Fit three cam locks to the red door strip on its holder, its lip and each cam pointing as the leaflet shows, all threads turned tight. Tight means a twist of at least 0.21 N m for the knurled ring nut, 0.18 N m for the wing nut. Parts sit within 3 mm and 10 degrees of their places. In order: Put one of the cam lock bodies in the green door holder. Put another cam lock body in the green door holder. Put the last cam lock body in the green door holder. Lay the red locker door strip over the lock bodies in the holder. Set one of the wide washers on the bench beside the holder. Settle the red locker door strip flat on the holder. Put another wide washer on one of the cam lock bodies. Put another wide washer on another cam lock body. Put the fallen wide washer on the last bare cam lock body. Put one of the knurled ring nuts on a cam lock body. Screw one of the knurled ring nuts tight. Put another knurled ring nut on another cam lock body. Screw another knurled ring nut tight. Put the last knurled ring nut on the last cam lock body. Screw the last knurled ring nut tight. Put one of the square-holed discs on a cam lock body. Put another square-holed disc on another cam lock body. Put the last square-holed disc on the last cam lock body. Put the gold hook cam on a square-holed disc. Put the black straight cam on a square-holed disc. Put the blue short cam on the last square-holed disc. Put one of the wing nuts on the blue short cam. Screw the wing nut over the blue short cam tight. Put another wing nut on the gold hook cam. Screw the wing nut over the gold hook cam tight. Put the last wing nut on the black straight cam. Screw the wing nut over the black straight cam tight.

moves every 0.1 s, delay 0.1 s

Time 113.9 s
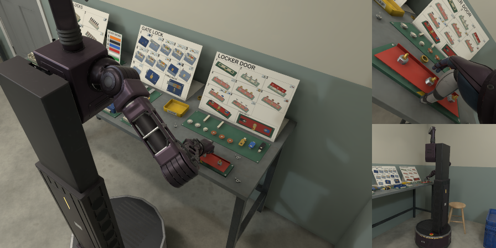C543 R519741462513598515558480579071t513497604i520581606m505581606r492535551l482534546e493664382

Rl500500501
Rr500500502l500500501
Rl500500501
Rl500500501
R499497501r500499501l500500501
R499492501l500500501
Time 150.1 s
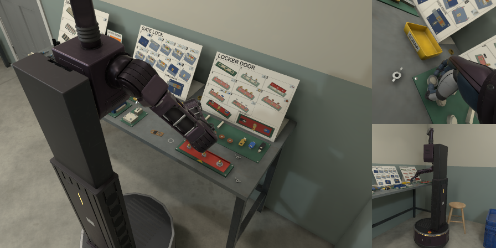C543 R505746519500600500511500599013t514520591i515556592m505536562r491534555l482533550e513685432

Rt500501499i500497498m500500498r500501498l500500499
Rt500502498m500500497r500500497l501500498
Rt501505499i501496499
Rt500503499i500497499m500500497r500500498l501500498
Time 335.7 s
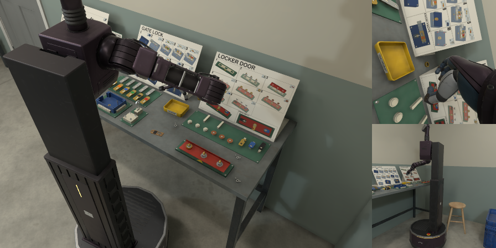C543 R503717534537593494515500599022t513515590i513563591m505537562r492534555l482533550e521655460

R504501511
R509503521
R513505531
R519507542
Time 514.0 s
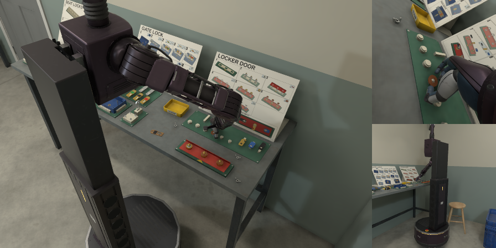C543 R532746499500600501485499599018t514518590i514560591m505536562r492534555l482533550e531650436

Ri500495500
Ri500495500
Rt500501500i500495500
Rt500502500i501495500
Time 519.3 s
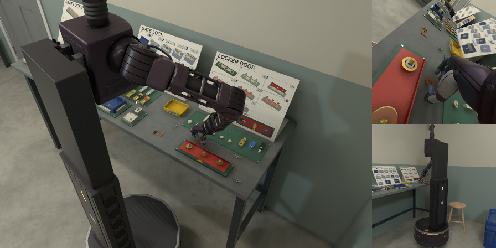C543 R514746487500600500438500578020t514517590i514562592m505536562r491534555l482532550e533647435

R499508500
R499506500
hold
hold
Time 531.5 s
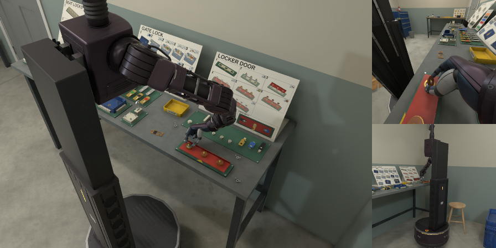C543 R504738476457577452425499566013t513521604i512557606m505536562r492534556l482533550e526654447

Rt500506499i501493498m500500497r500500497l501500498
Rt501508498
Rm500500497l501500498
Rm500500497r500500498l500500498
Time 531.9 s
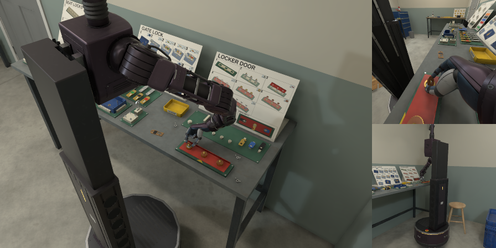C543 R504738476457577452425499566013t513521604i513556605m505536559r492534553l483533548e526654447

Rr500500498l500500498
Rm500500497r500500498l500500498
hold
Rt500506499m500501498r500501498l500501499
R499499501
R499498501501500499500
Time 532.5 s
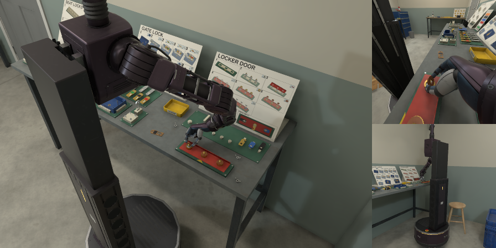C543 R504738476457577452425499566013t513521604i513556605m506537555r492534550l482534545e526654447

R499497500503500498500
R499498499505500496500
R498497498507500494500
R497497498510499492500
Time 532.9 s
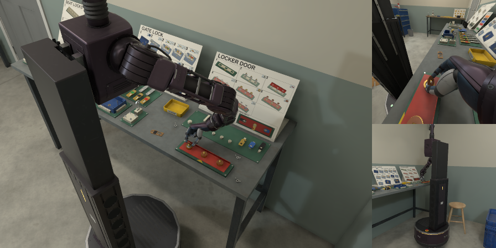C543 R504737476461581457425498566013t512521604i513556605m506537555r492534550l482534545e529651443

R497496498512499490500
R497497497514499489500
R497497497515499488500
R496498497516499488500
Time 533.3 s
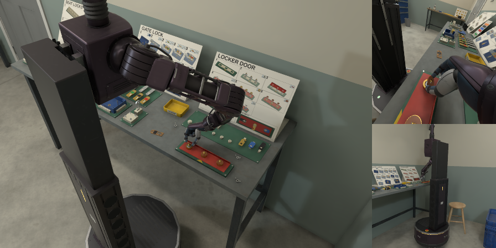C543 R504736475475593472423498564013t512521604i513556605m506537555r492534550l482534545e534645434

R496498497516499488500
R496498497516499488500
R497499497516499488500
R497499497516499488500
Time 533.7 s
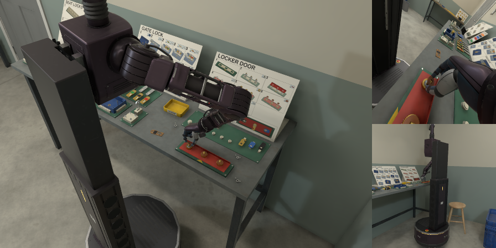C543 R503736475494600496422497562013t512521604i513556605m506537555r492534550l482534545e537641426

R497500497516499488500
R497500498516499488500
R497500497516499488500
R496500498515499489500
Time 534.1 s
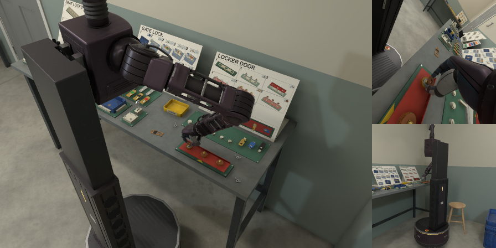C543 R503736474509598516421497561013t512521604i513556605m506537555r492534550l482534545e537640420

R497500498514499490500
R497500499511500492500
R498500499508500494500
R498500500505500496500
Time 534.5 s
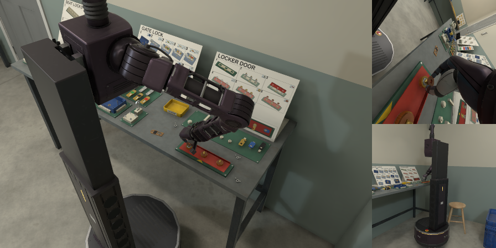C543 R503736474520593531420497560013t512521604i513556605m506537555r492534550l482534545e536641416

R499500500503500497500
R499500500
hold
hold
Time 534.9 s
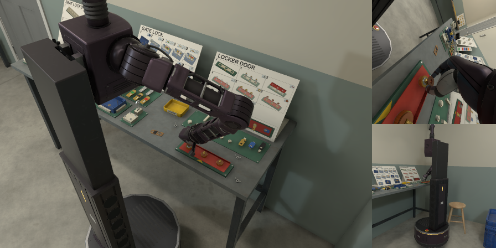C543 R503736474522592533420498560013t512521604i513556605m506537555r492534550l482534545e536642416

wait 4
R498500500500499500500
hold
R498502500
hold
R499503501
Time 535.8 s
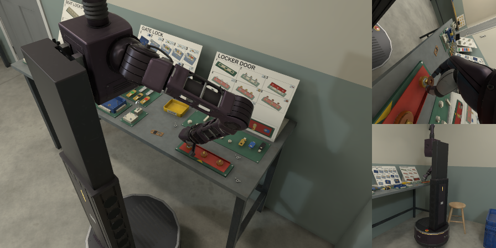C543 R502737474522592534419497559013t512521604i513556605m506537555r492534550l482534545e535642415

R499503501
R499503500
R499502500
R499502500
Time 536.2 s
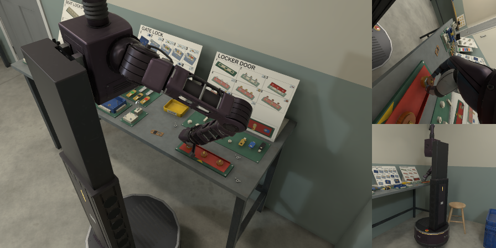C543 R502738474522592534419497559013t512521604i513556605m506537555r492534550l482534545e534644415

R499502501
Rt502507499r499501499l500500499
R499501501
hold
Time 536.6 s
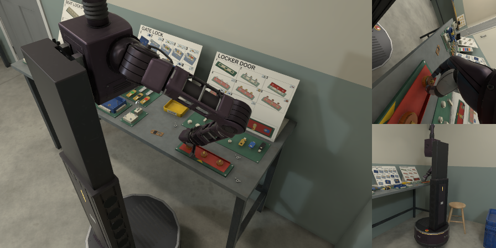C543 R503739474522592534419497559013t513521604i513556605m506537555r492535549l482534545e534645414

R498500500
R498500500
hold
R499501501t499506499
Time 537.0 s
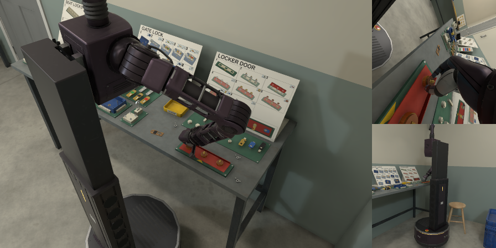C543 R502739474522592534419497559013t514521604i513556605m506537555r491535549l482534544e534645414

hold
hold
hold
hold
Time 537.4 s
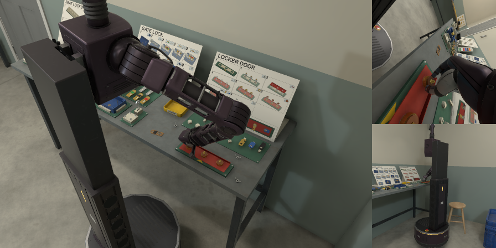C543 R502739474522592534419497559013t513521604i513556605m506537555r491535549l482534544e533645414

R499500500500501500500
hold
hold
R499500501
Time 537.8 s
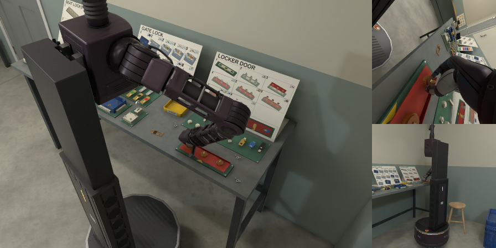C543 R502740474522592533420497560013t512521604i513556605m506537555r491535549l482534544e533645414

hold
hold
hold
Rt500503499i500497499
Rt500499500i500499500
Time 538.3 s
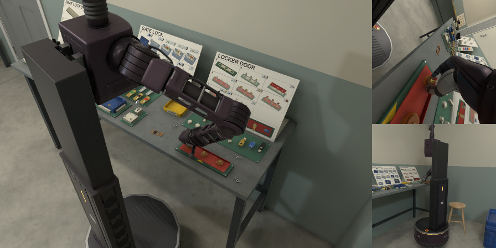C543 R502740474522592533420497560013t512521604i513556605m506537555r491535549l482534544e533646414

Rt500498500i500502500
Rt500496500i500504500
Rt500492500i500509500m500500502r500500501l500500501
Rt500494500i500507500m500499504r500498503l500499503
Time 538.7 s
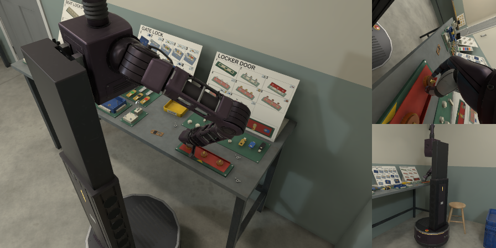C543 R502740474522592533420497560018t512518604i512559605m506537555r491535549l482534544e533646414

Rm500500505
Rm500500505r501498503l500500503
Rm500500504r501499502
Rr500500502l501500501
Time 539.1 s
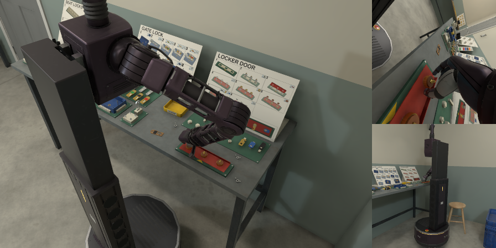C543 R502740474522592533420497560025t512513604i512565605m506537560r492533552l481533548e533646414

R499498500r500501503l501499502
R499495500
R499490501500500501500
R500484502498500502500
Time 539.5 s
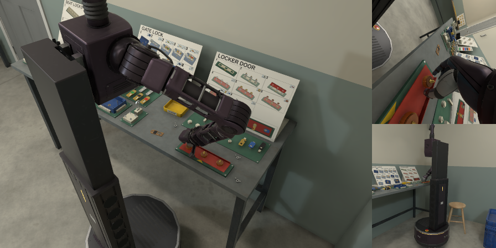C543 R502738474521592533420497560025t512513604i512565605m506537562r492534555l482533550e534644414

R508480503493500504500
R519481506487500508500
R527484508483499511500
R529487508482499511500
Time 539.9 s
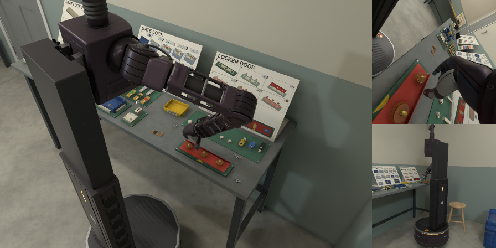C543 R509731475512597519420498560025t512513604i512565605m506537562r492534555l482533550e538636416

R525489507484500509500
R519491506488500507500
R514493505492500505500
R508496503495500503500
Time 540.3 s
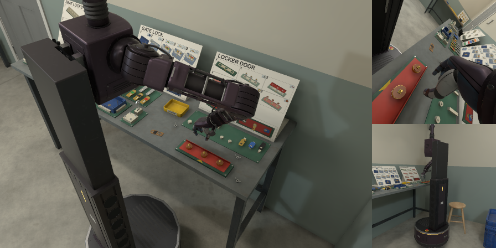C543 R517727477501600502420499560025t512513604i512565605m506537562r492534555l482533550e539634420

R504498501
hold
hold
hold
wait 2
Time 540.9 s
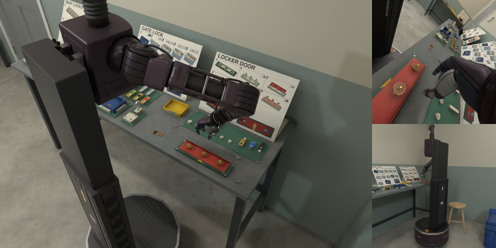C543 R518727477500600500420500560026t512513604i512566605m506537562r492534555l482533550e539634421

Ri500501500
Rt500495501i500507501
Rt500486501i500515501
Rt500480500i500520499
Rt501482498i501516497
hold
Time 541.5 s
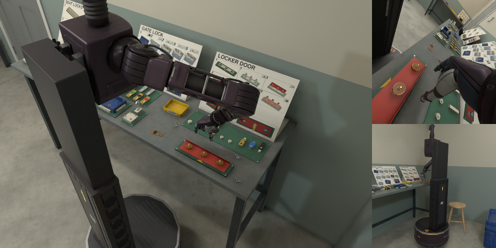C543 R518727477500600500420500560055t512494605i512586605m506537562r492534555l482533550e540634421

hold
Ri500503499
Rt500499500
R501500501500501500500t499508501i499493498
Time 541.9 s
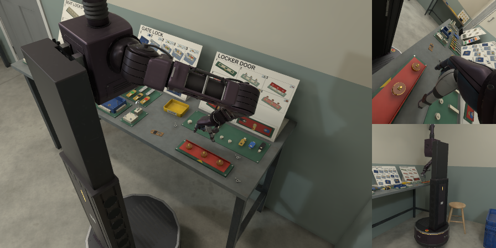C543 R518727477500600500420500560060t513490603i513587604m506537562r492534555l482533550e540634421

R504500501500505500500t500511496i500488493
R509501502500511500500t500513494i500487490
R514501502500518500500i501489488
R518502503500526500500i501490493
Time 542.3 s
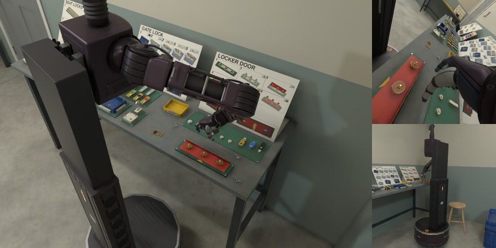C543 R522727477500600500429500570032t517509603i513571595m506537562r492534555l482533550e539634419

R520503503500533500500i501490496
R521503503500538500500t498495490i500492499
R521502504500540499500t499501488
R520502505500540499500t500509491
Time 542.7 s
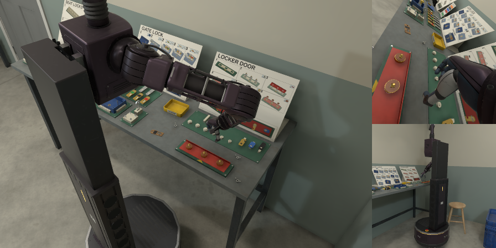C543 R531729478500600500471500596029t513506596i514561591m506537562r492534555l482533550e540632417

R518502504500539500500t501510494
R518502503500540500500t501509497e502496509
R518502503500540499500t499499499i500498499e499503503
R518502502500540499500t499499500i500496499m500500498r500500498l500500498e496512496
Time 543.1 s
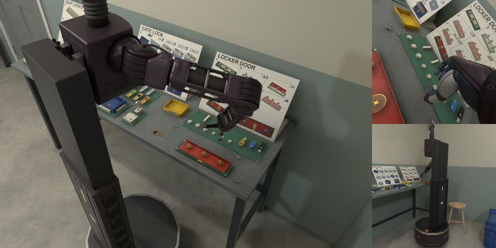C543 R539730480499600500526500597019t514516590i514559591m506537562r492534555l482533550e541630421

R517502502500540499500t500501500i500501500m499500500r499500500l500501500e494517494
R517502502500540499500i500502501m500500501l500500501e493520495
R517502503500540500500t501503500i500502501r500500501l500500501e493519501
R517502504500540500500i500498499m500500499e494516510
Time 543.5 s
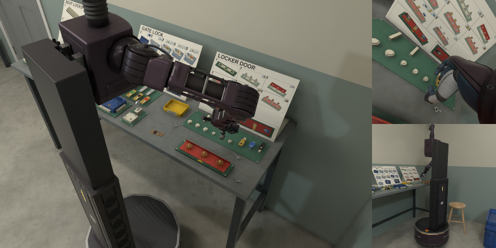C543 R546731480500600500573500568018t514517591i514560592m505537562r491534555l482533550e538637420

R517502504500540499500t500502500i499500500m499500500e495513517
R518502504500540499500t500501500i500501500m499500500
R519503504500539500500m500500501
R520503504500540500500e494512526
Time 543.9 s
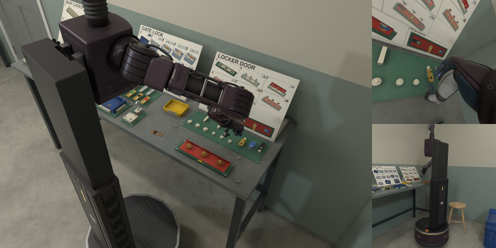C543 R554732481500600501598500519017t514519591i514560591m505537562r492534555l482533550e536642427

R520504504499540500500e493510531
R520505505499538499500e491511532
R518509505500534499500e488514531
R514512503500529499500
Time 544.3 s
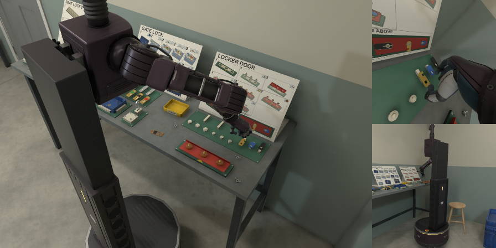C543 R562735482499600500594501467017t514519591i514560591m505537563r492534555l482533550e533646439

R508514502500523499500
R502514501500515500500
R499512500
R499507500
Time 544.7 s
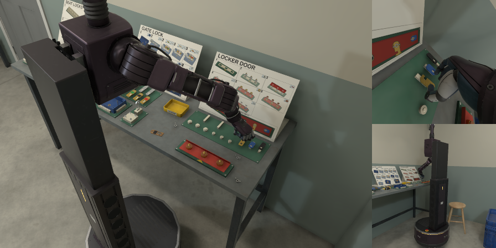C543 R564740483499600500584501446017t514519591i514560591m505537563r492534555l482533550e528652447

R499503500500500499500
hold
R499500500
hold
hold
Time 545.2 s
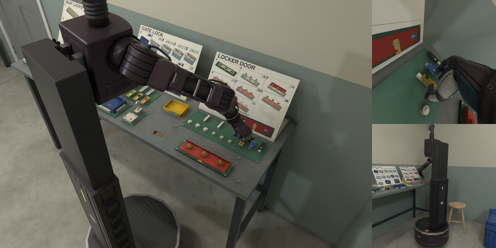C543 R564742483500600500584500446017t514519591i514560591m505537563r492534555l482533550e527653447

hold
R499502499500501500500
R500504499500502500500
R499508499500502500500
R499509500500502499500
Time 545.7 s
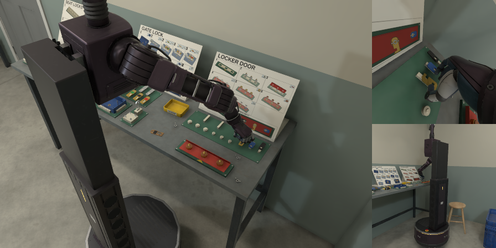C543 R564743482500600500583501445017t514519591i514560591m505537563r492534555l482533550e525654448

R499508500
R499505500
hold
hold
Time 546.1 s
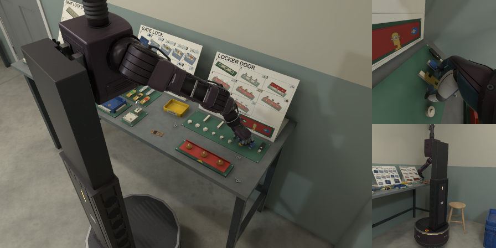C543 R564746482500600500583500444017t514519591i514560591m505537563r492534555l482533550e523656450

hold
Rt500505500i500495500
hold
Rt501504500i501495500
Rt501502500i501495500
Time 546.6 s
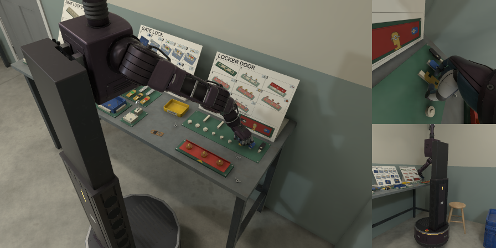C543 R564746482500600500583500444011t514523591i514556592m505537563r492534555l482533550e523656450

Ri501495500
Rt500498500i500495500
Rt499496500i500497500
Rt500502499i500498499m500500499
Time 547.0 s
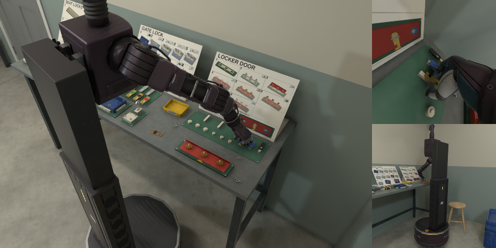C543 R564746482501600500583500444009t515523591i515551592m505537563r492534555l482533550e523656450

Rt501506498i501496498m500500497r500500498l500500498
Rt501509497i501494497l501500498
Rm500500497r500500497
Ri501492496m500500497l501500498
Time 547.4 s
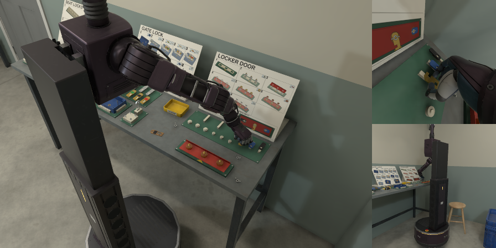C543 R564746482501600500583500444008t515523591i515551592m505537560r492534554l482533548e523656450

R499500500r500500498
Rm500500497r500500498l500500498
hold
Rm500500498r500500498l500500498
Rt500507497m500500498r500500498
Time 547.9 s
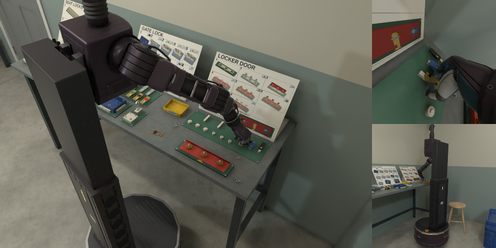C543 R564746482501600500583500444008t515524591i515551592m505537555r492533550l482533545e523656450

R499499500
R499495500
R499488500500499500500m500501498r500501498l500501499
R497478499500494500500
R492472497500487500500e525476475
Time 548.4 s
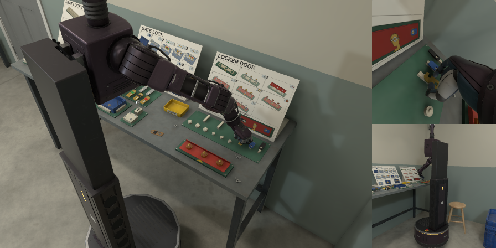C543 R564743482500600500583500445008t515523591i515551592m505537553r492534548l482533544e527653446

R485475493500476500500e525474467
R479482490499466500500r499501499l500501499
R476490489499460500500
R475495489500459500500
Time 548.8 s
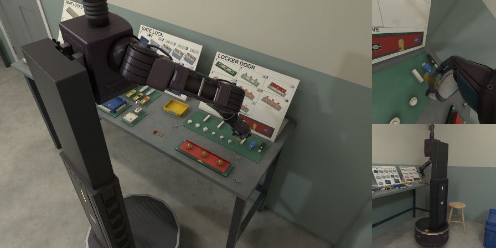C543 R558734479501600500598499478008t515523591i515551592m505538552r492535547l482534543e535644433

R476498489500458501500
R478499490500458501500e506486471
R479499491500458501500e505486475
R479500491500458500500
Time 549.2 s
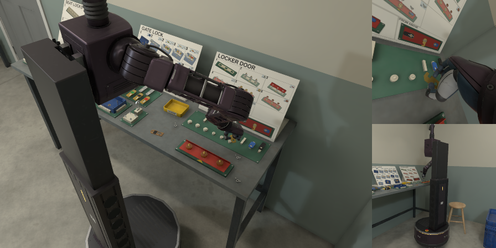C543 R548733475500600500591500541008t515523591i515551592m505538552r491535547l482535543e537639421

R480500491500458500500
R481500490500459500500
R481500491500458501500
R481500491500458501500
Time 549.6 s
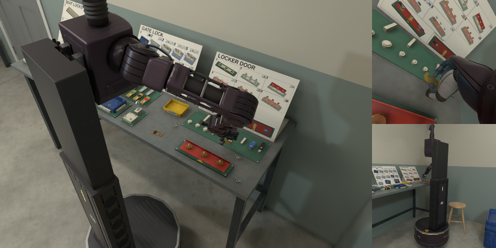C543 R542733472501600500560500580008t515523591i515551592m505538552r491535547l482535543e537636412

R481500491500458500500
R481500491500458500500
R480500491500458500500
R480500490500458501500
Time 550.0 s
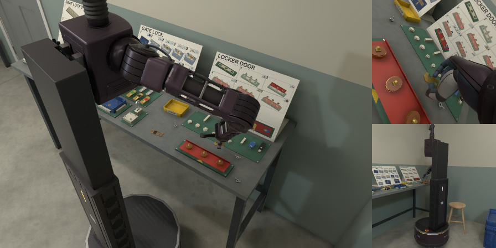C543 R533733468501600500498500600008t515523591i515551592m505538552r491535547l482535543e537635407

R479500490500459500500
R478500489500459500500e497506498
R477500490500462500500e498506501
R478501490499466500500
